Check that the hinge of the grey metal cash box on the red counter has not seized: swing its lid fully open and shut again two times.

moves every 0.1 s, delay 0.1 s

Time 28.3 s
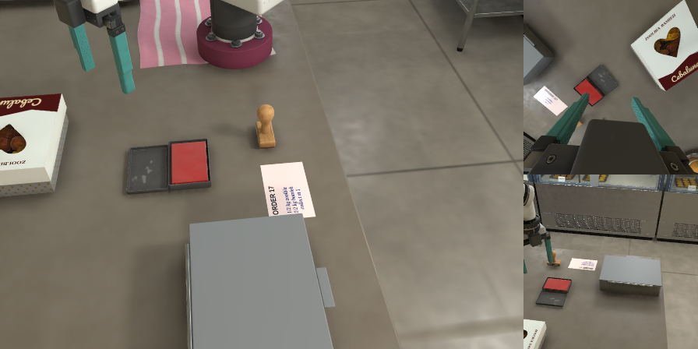C546 R445613415500600500422500562080

hold
R505501497499498502500
R512503492499495505500
R520506487498492508500
R527508483497489511500
R531508480496487512500
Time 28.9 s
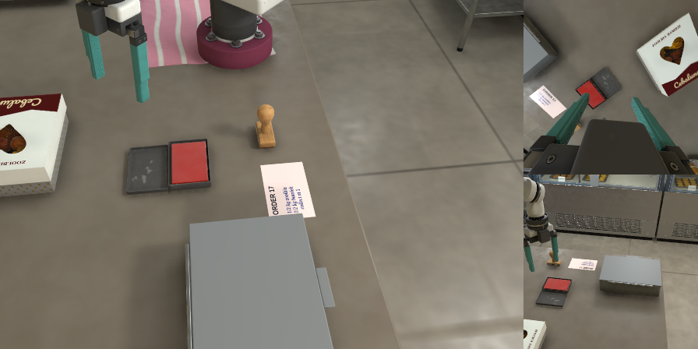C546 R454615410488599497415491553080

R532507479496486512500
R532507479496486512500
R533507480496487512465
R533506480496487512500
R533506479496486512500
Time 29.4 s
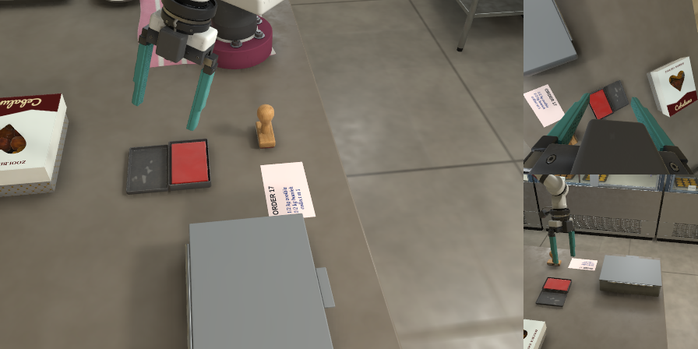C546 R471619399467593485409473531063

R534506479496486512500
R534506479496487512500
R533506479496487513500
R534505479496486513500
R534505479496486512500
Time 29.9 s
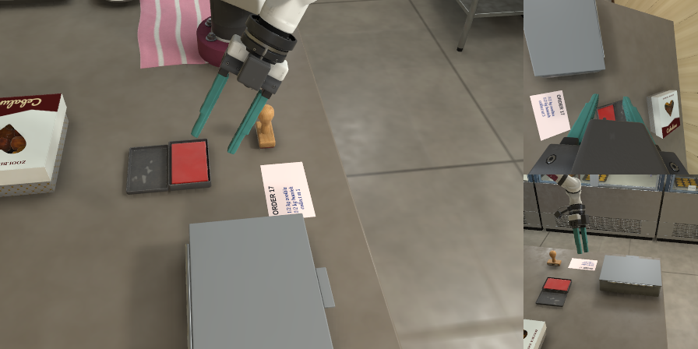C546 R490622387451581469413452511045

R534505479496486512500
R534505479496486512500
R534506478496486513500
R534506478496486513500
R534506478496486513500
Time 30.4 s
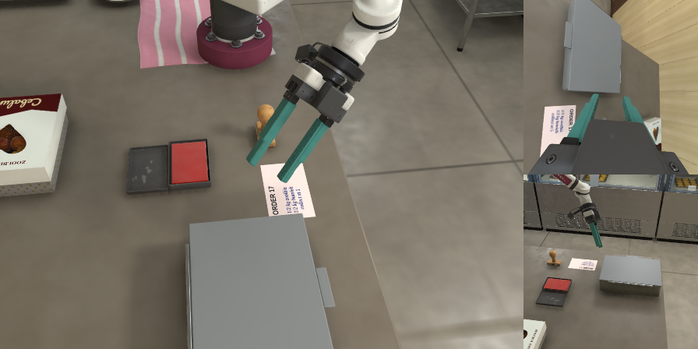C546 R509625375443566450427432494045

R534506478496486513500
R534507477496486512500
R534509477496486512500
R533510476496486513500
R528511477496488512500
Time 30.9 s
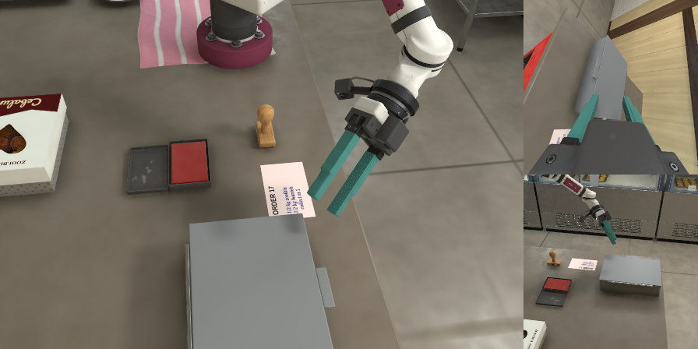C546 R527629363444549433448416482045

R521513480497489510500
R512512485498491507500
R504509489498494505500
R500506493499497503500
hold
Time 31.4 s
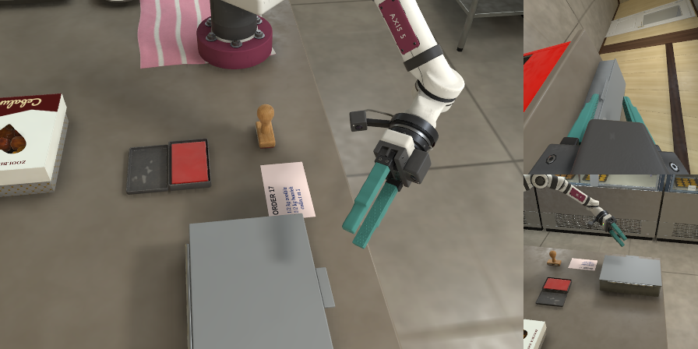C546 R533635356448539424462410479045

hold
R499500500
hold
hold
R499500500
hold
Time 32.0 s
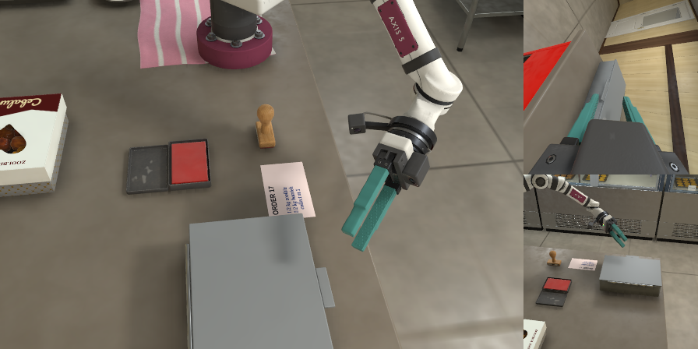C546 R533635356448539424462410479045

hold
R499501499500500500475
R497505496
R494510492
R490515486
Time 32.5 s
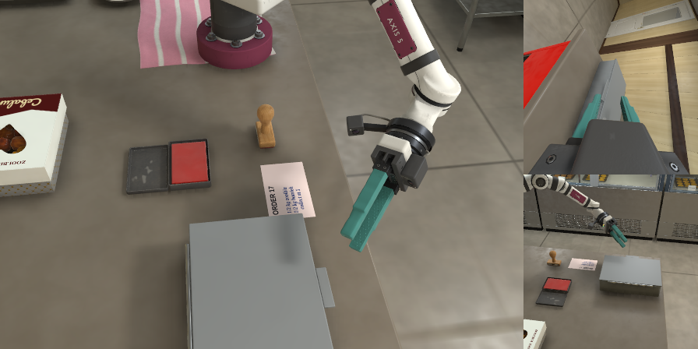C546 R532637354448539424462410479022

R486517481
R486516480
R488512482
R490508486
R493506489
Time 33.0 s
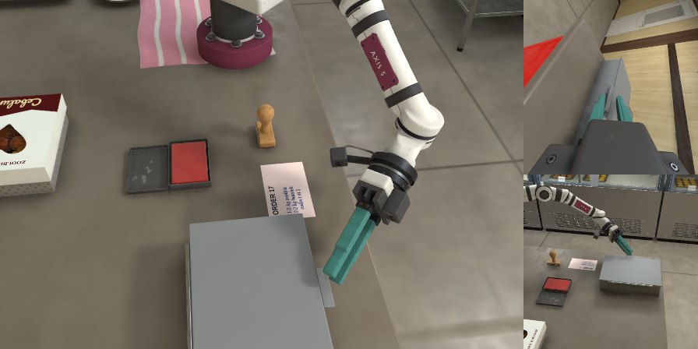C546 R525644345448539424462410479020

R495504492
R497501495
R499494498500500497500
R499486499500501494500
R497474500500503491500
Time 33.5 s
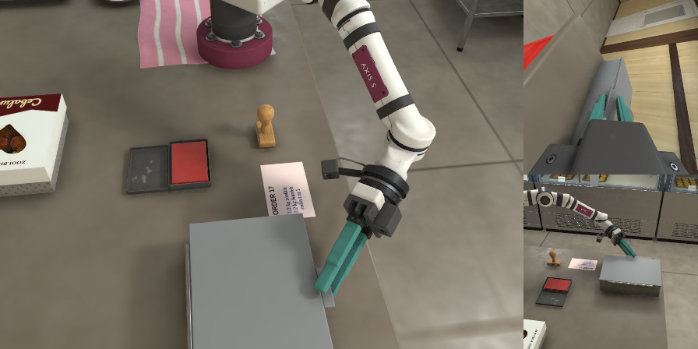C546 R523644342449541424459411479020

R493464500500505488500
R488458499501506484500
R482456498501507482500
R476456498501507482500
R471459497502507482500
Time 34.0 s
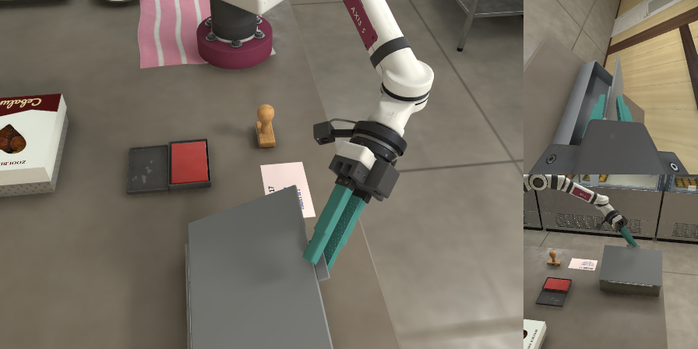C546 R517623342455554429435426484020

R467463496502507482500
R463467496501507483500
R458472495501507483500
R455478494501507482500
R453485494501507482500
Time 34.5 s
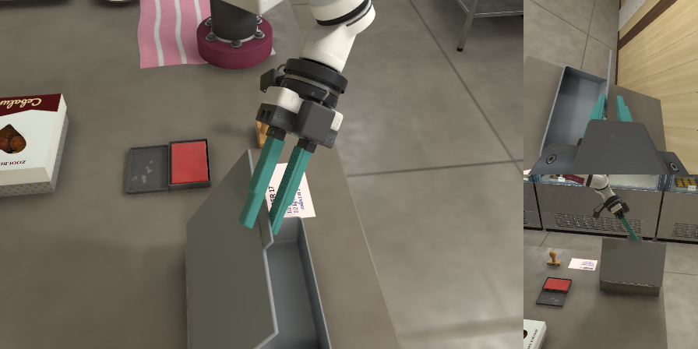C546 R497605340467569436412452493020

R452491494501506483500
R456497494500506484500
R461501494500506486500
R468503495500504489500
R476504496500503491500
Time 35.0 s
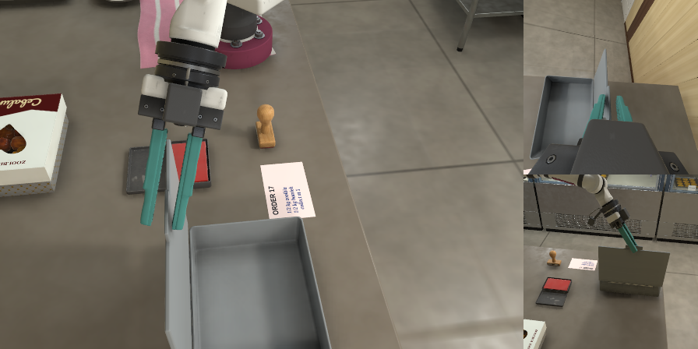C546 R473602337483578439402481503020

R484503498500502494500
R491503499500502497500
R496501499500501499500
hold
hold
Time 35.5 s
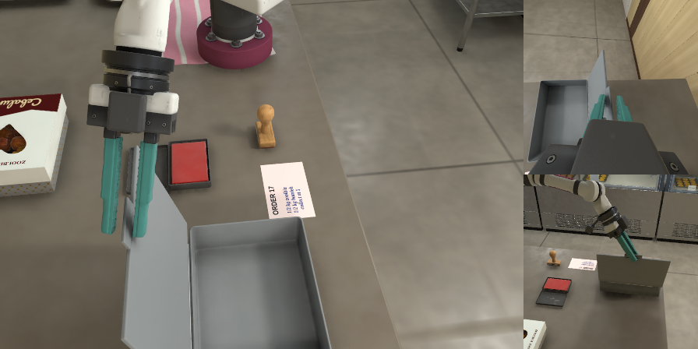C546 R467604336488579440401489506020

hold
hold
R500501500
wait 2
R507498501500499502500
R515496502500498505500
R526495503500497510500
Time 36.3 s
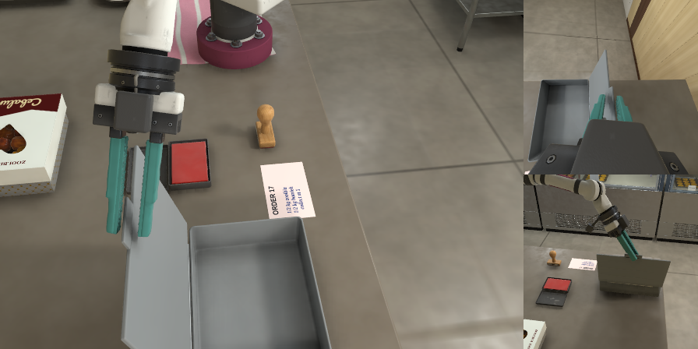C546 R470603336486578440401485504020

R536496505499495513500
R543499506499494515500
R547504507500494517500
R548510507500494518500
R547515506499494518500
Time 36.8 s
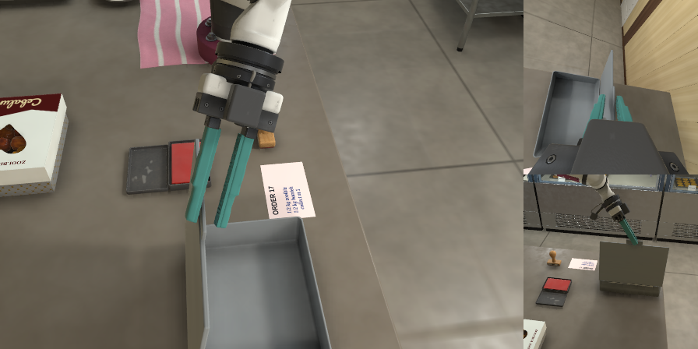C546 R493604339470571437410457494020

R544521505499493518500
R540527505499493518500
R537533504499493517500
R533537503499493517500
R528540502499493518500
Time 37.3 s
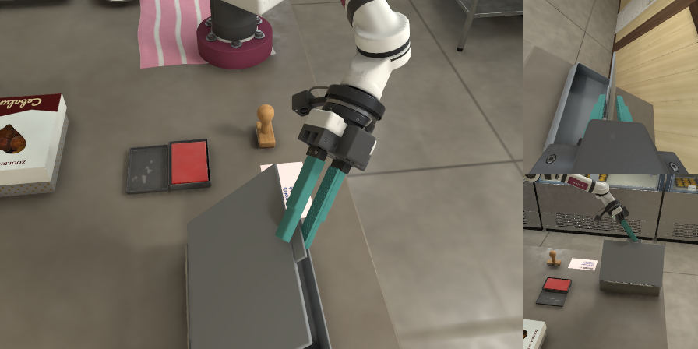C546 R515620341456557431431429485020

R523542502499494518500
R516541502499494516500
R511539501499494514500
R506532500499495511500
R503524500500497509500
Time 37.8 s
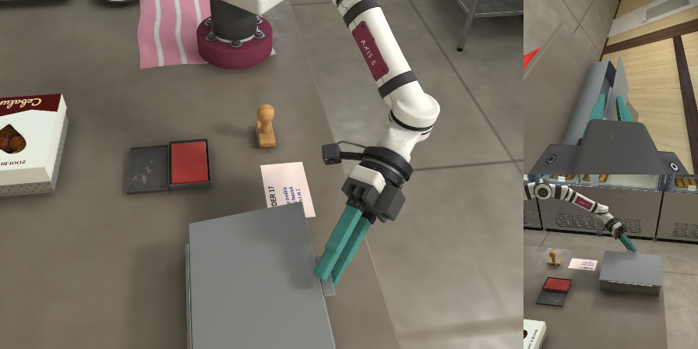C546 R523641342449542425456412480020

R500516499500498506500
R500510499500498503500
hold
hold
R499500500500500500500
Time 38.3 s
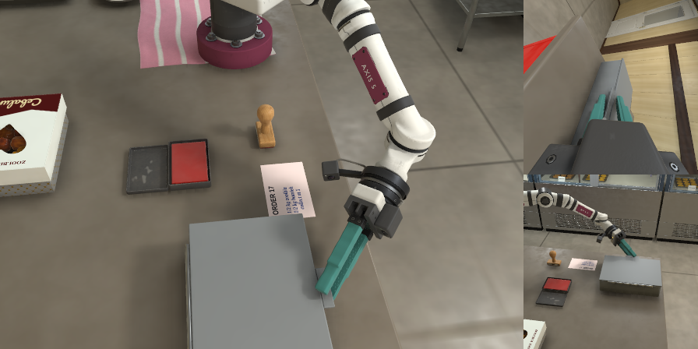C546 R524646342449539424462410479020

hold
R500499500
R500493500500501498500
R500485500500502495500
R497474500500504491500
R493465500501505487500
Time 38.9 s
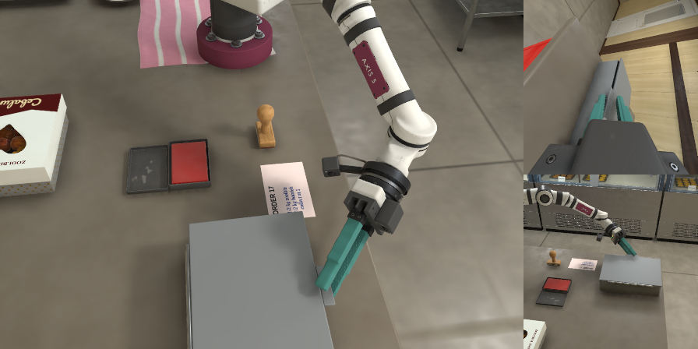C546 R523641342449542425457412480020

R487458499501506484500
R482455499501507483500
R476457498501507482500
R471459497501507482500
R466462496502507482500
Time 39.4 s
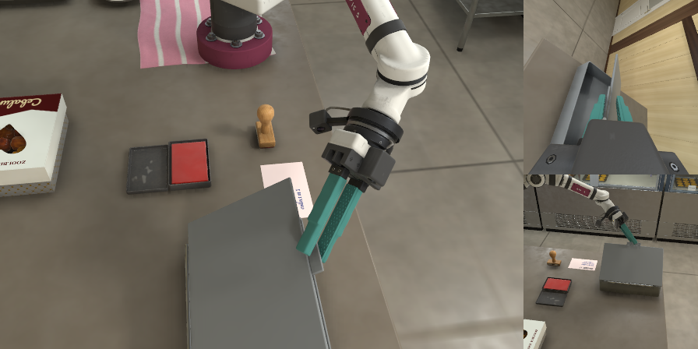C546 R514619342457558431430430486020

R462467496501507482500
R458473495501507482500
R455479494501506483500
R453485494501506483500
R452490494501507483500
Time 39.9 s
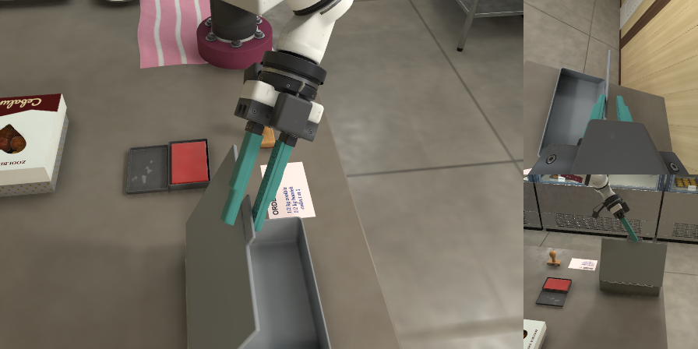C546 R492604339471571436409458495020

R456496493501507484500
R461501494500505485500
R468503495500504488500
R476504496500504492500
R484504498500503495500
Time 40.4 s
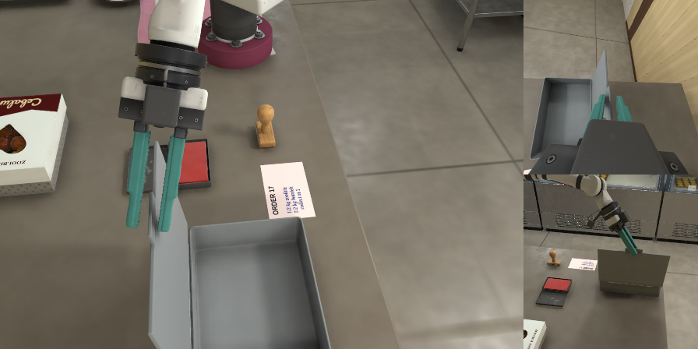C546 R471603336485578440401484504020

R490503499500501497500
hold
hold
hold
R507499501500500502500
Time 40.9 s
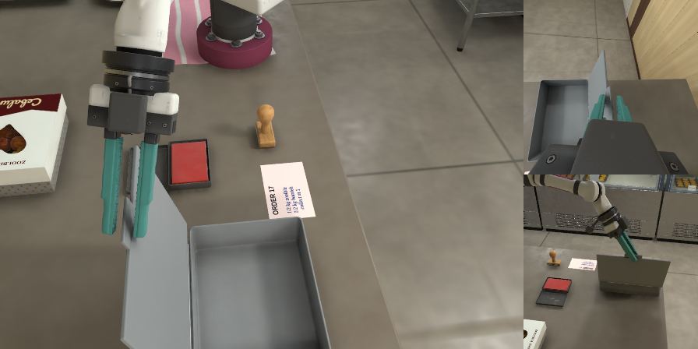C546 R467604336487579440401488505020

R515497502500498505500
R525495503499496509500
R535495505499495513500
R543499506500495516500
R547504506500494517500
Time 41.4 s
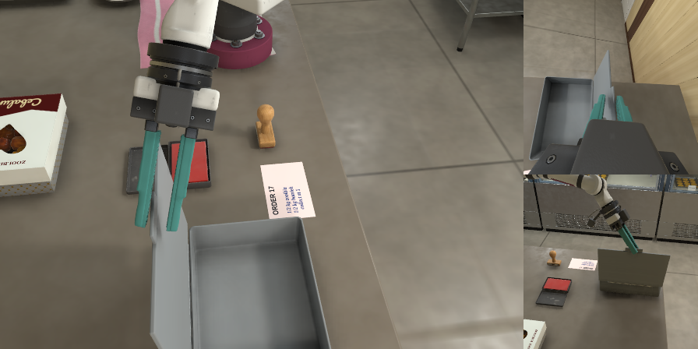C546 R480602337478576438404472500020

R548510507499493518500
R547515507499493518500
R544521505499494518500
R541527504499494517500
R537533504499493517500
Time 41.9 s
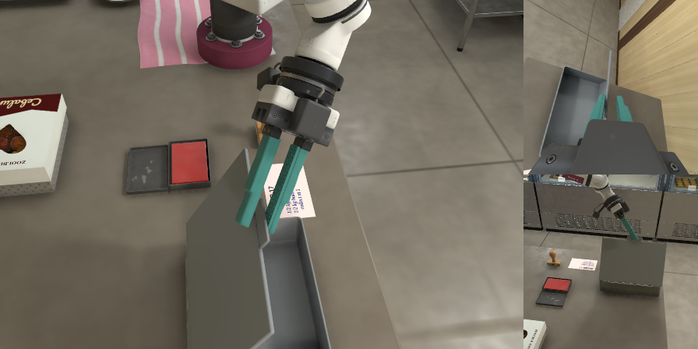C546 R505610341462564434419442490020

R533536503499493518500
R528540503499493518500
R523543502499493517500
R516542501499494516500
R511538501499495515500
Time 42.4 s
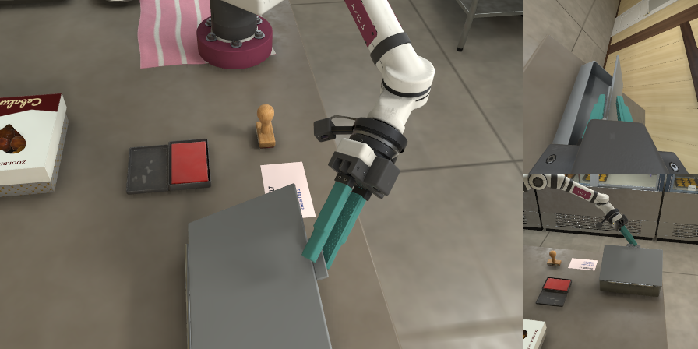C546 R521632342452549427445419482020

R506531500500495512500
R503524499500496508500
R500517499500498505500
R500510500500499504500
R500504500
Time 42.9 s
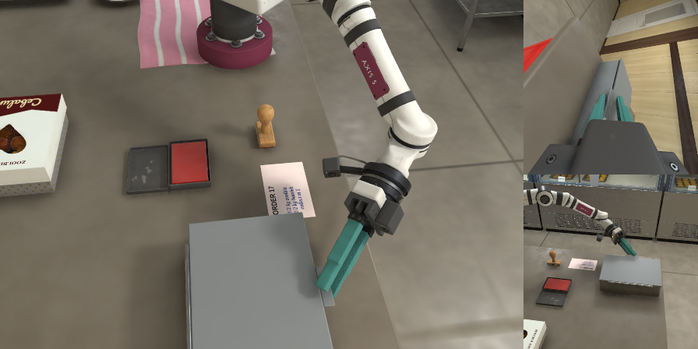C546 R523645342448540424461410480020

hold
hold
R501499502
R503497505500500500520
R506494510
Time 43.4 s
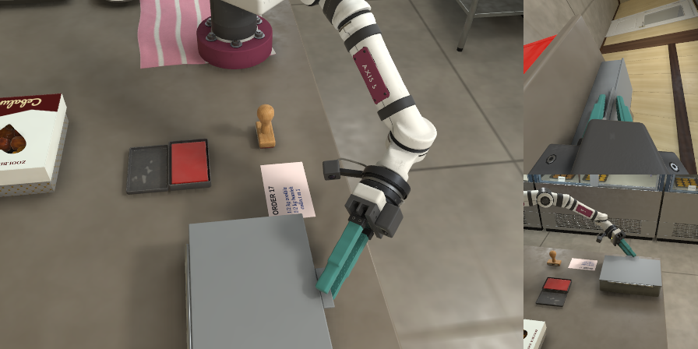C546 R524645343448539424462410479020

R510490515500500500540
R514483521500500500540
R517475526500500500539
R517469526
R515466523
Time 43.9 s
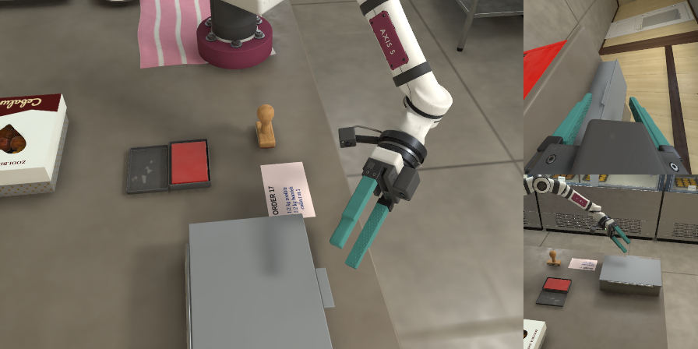C546 R532634355449539423462410480080

R511466518
R508467513
R505474508
R503482505
R501491502
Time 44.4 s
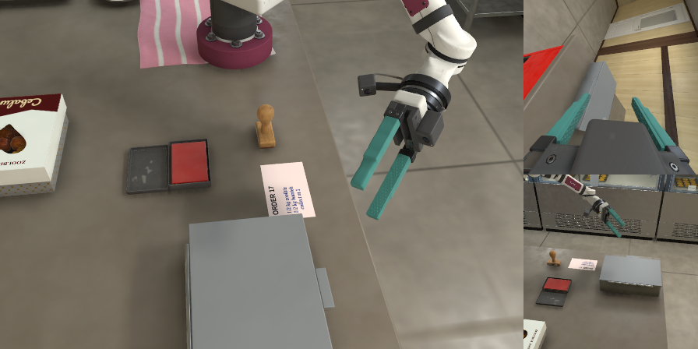C546 R536619361449539424462410479080

hold
hold
hold
hold
hold
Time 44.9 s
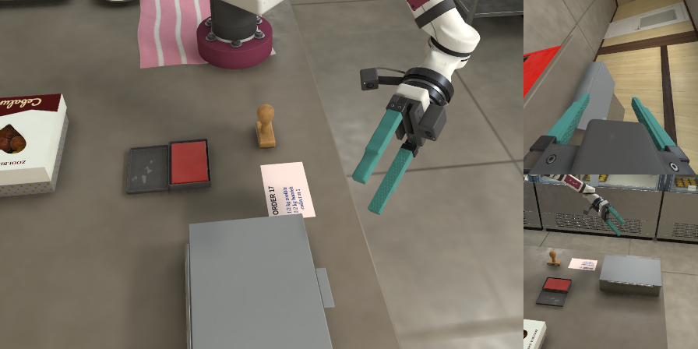C546 R536619361448539424462410479080

hold
hold
hold
hold
hold
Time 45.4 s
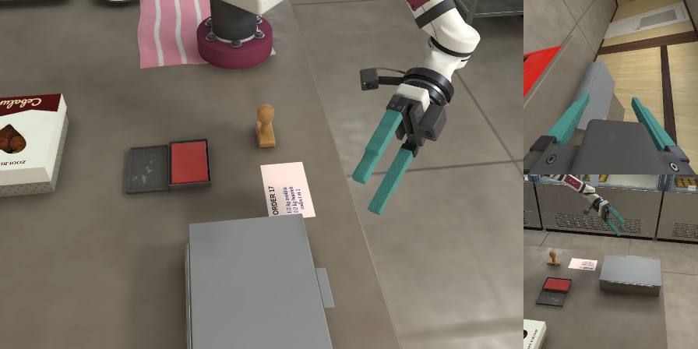C546 R536619361448539424462410480080

done
